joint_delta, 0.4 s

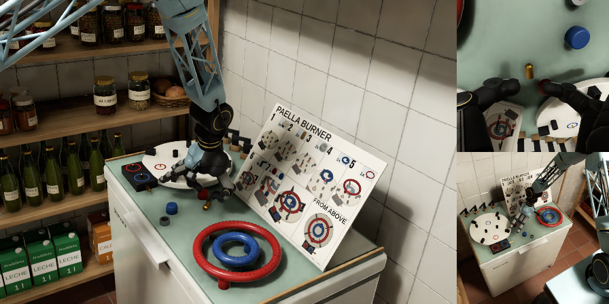R joints 20 50 22 110 -15 19 -110, 700 24 918, 9 19 -98, -48 87 12, 31, tips 0 -31 159, 30 125 157, 0 24 160, -30 125 157. Torso joints 652. Base. Camera 119 -906 1623, 51 73 -46, 83 -55 5

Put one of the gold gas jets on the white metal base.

R510512509501471492461497t500504499i500500500m500501500
